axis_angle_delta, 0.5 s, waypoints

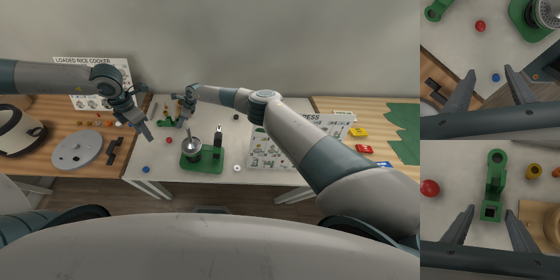R 668 217 33, 1 45 -89, 100 -2 0, 62. L 455 300 203, -1 -1 -100, -57 -82 1, 58. Base. Camera 126 6 703, 53 2 -85, 4 -100 0

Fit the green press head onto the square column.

right position: 0.1 0.0 0.0; rotation: -0.05 -0.96 -0.27 0.2; gripper: 2.2
left position: 0.0 0.0 0.0
base: 0.0 0.0 0.0
